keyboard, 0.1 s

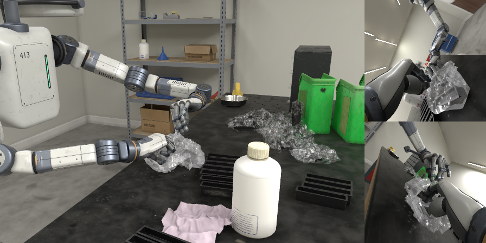R -44 403 930, 56 74 36, 56 -66 50, 13, tips 15 34 124, 23 62 125, 6 62 125, -10 40 66, -21 39 60. L -10 328 974, -3 68 -73, 65 57 50, 0, tips 13 -41 124, 23 -50 126, 3 -46 124, -12 -47 122, -28 -84 109. Camera 425, 0 29 96, 100 1 0

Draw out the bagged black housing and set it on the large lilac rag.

R> j1 z5 L> d3 w3 k1 q1 l1
